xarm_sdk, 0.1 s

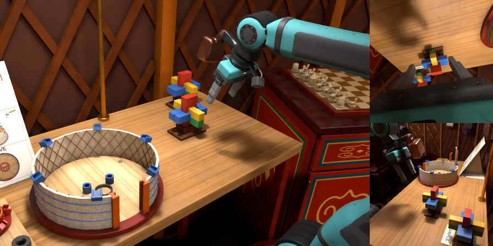R 396 -71 181, 38 -11 -92, 28 96 0, 80. Camera -9 820 611, 44 -76 -48, -84 -53 7
arm.set_servo_cartesian([396.3, -71.0, 181.3, -180.0, 23.6, 163.5])
arm.set_gripper_position(617)

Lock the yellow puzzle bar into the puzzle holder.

finish()
